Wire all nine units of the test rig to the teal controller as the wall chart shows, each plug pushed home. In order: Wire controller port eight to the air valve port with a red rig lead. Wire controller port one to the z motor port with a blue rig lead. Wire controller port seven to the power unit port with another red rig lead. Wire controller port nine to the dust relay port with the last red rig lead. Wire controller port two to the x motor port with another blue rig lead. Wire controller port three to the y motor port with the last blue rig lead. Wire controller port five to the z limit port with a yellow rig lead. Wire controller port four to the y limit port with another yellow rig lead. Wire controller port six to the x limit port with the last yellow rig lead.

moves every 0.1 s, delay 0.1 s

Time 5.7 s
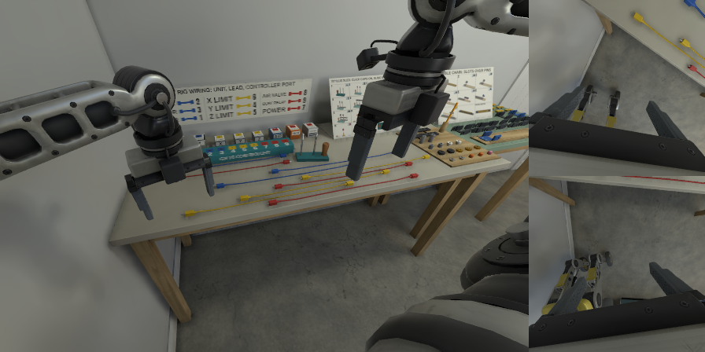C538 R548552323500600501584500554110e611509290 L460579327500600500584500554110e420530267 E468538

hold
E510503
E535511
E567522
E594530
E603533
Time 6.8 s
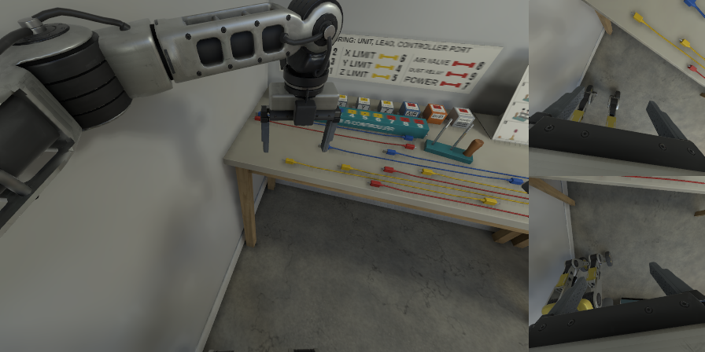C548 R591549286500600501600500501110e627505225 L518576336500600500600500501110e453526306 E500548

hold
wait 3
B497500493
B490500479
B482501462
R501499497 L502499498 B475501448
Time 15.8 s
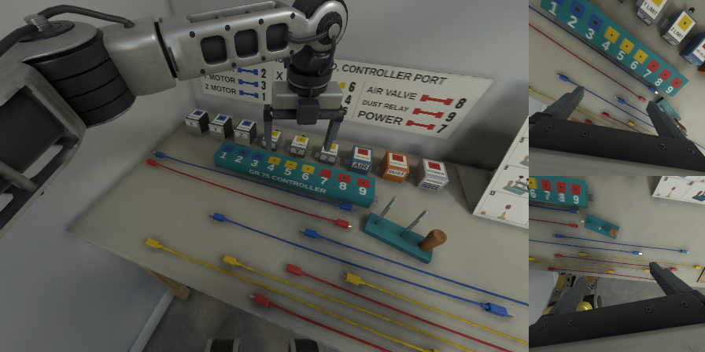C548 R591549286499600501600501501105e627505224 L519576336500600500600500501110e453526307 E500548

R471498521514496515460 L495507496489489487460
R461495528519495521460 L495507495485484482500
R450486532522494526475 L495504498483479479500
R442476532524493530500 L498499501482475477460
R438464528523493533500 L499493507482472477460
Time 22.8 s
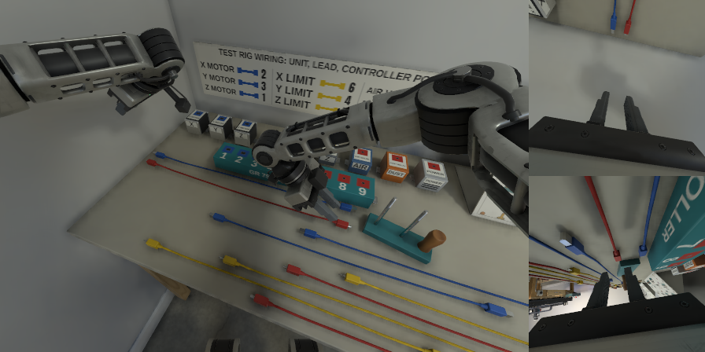C548 R544609318571565472537500593027e560537308 L417571368429564528463500407028e410530298 E500548

hold
L501499500
hold
L501501500500500499500
L501503500499501498500
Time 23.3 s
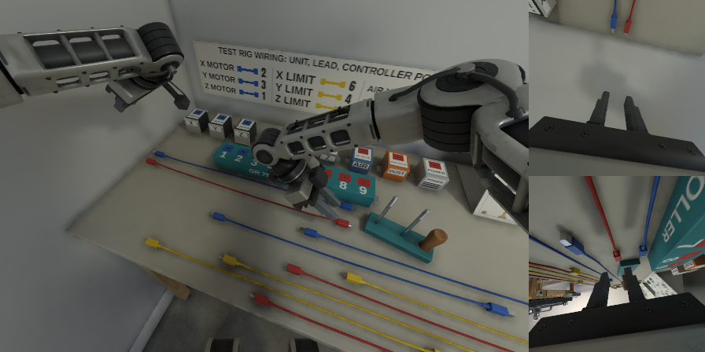C548 R544608318571564472537500593027e561536308 L417569368429564528463500407028e410527298 E500548

L502506500498502496500
L503508500497502494500
L505511499496503492500e496500498
L508513498496504490500e494497496
L510514498496505488500e493499496
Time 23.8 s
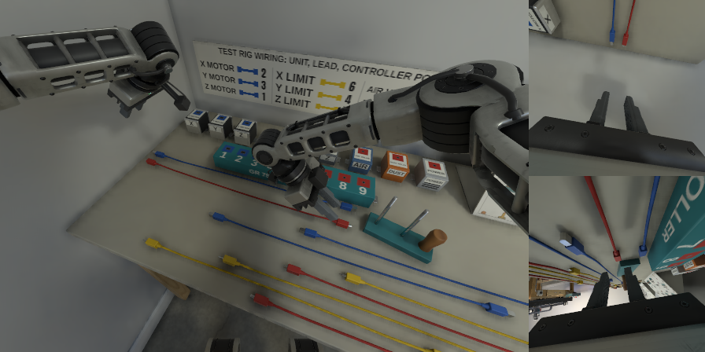C548 R544609318571564472537500593027e561536308 L419574367437573528459500409028e409528297 E500548

L513515498495506485500e491500494
L516515497495507483500e490498493
L519515496495507481500e490499493
L523512496496508479500e488499491
L527510496497508477500e489499492
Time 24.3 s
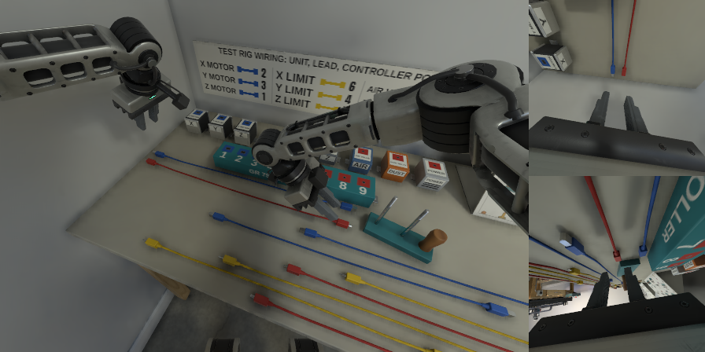C548 R544608318571564472537500593027e561536308 L428582366466590526449506414028e404527294 E500548

L530509495497509476500e490499493
L534507494498511476500e490498492
L536505493499513476500e491499493
L537500494501512475500e491500493
L536494496502510474500e491499492
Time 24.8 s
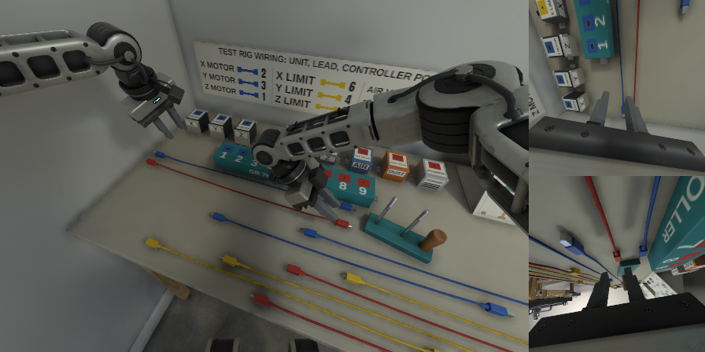C548 R544609318571564472537500593027e561536308 L446586363514596525440529425028e399527290 E500548

L534489499504508473500e491497491
L531483503507504472500e490497490
L525477507509500472500e489498489
L517473511511497474500e489500489
L509470517512492475500e490501490
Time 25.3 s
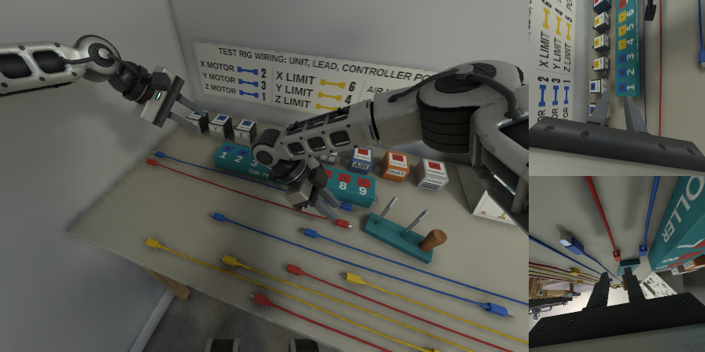C548 R544608318571564472537500593027e561536308 L462577364560572534459564436028e394525285 E500548

L499470521512488477500e490500489
L487471525512484480500e490498488
L476475527511480482500e491498489
L471478527509477485500e492499490
L476478525507476488500e497497496
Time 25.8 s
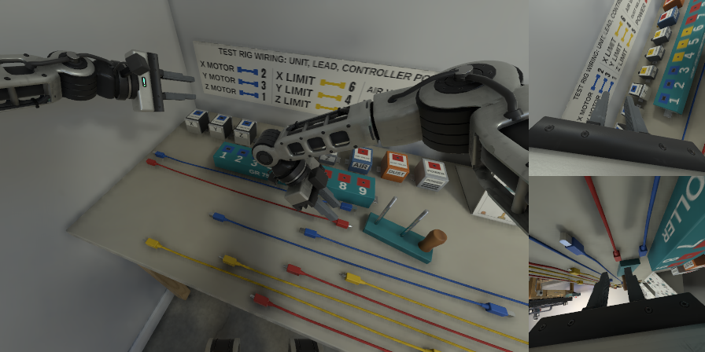C548 R544609318571564472537500593027e561536308 L457562377567536565505585448028e389525279 E500548

L491478520505478490500e503492502
L504481515502479493500e508490508
L507487509499480497500e510489510
L504499502494480501500e511488510
L501510495490481504500e511487509
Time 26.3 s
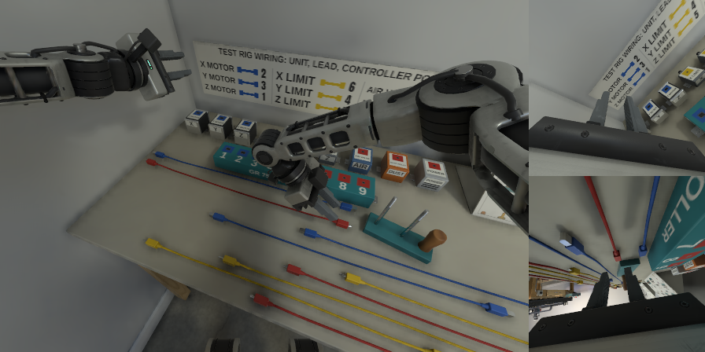C548 R544609318571564472537500593027e561536308 L454553385539526588534585460028e390521280 E500548

L498518488486482507500e511487508
L496523480483484510500e513484508
L494528472480486513500e512485507
L492529465479488515500e511487506
L491529458477490517500e511486505
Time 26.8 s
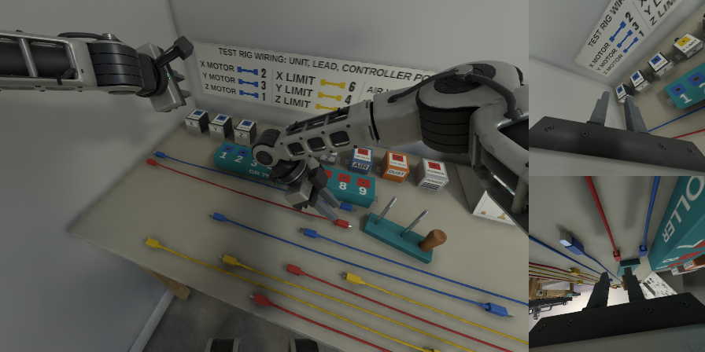C548 R544609318571564472537500593027e561536308 L452564375505556583533577446028e396513285 E500548

L489526453476492518500e510487504
L488521450476495518500
L487517448476496518500
L486513448476497518500
L485508449476499518500
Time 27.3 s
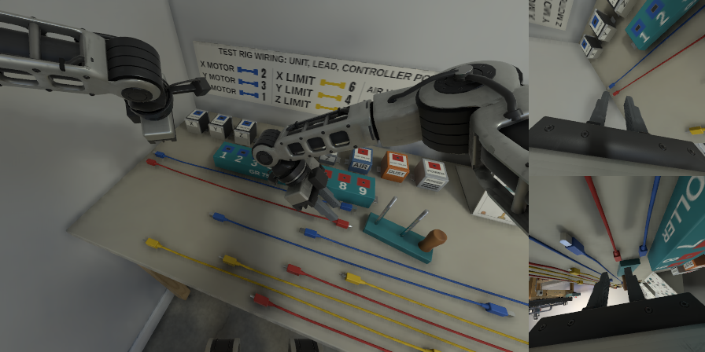C548 R544609318571564472537500593027e561536308 L446576348473582550517555419028e401507287 E500548

L486503452477500517500
L486498455479500516500
L487496459481500514500e509490501
L488494464483501512500
L490492469485501511500
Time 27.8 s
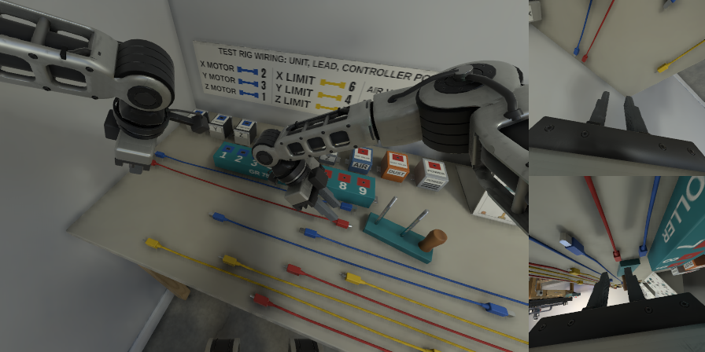C548 R544608318571564472537500593027e561536308 L438576323448584517504522403028e406501287 E500548

L491492474487501509500
L493493480489500508500
L495494485492500506500
L497495489494500504500
L498498494
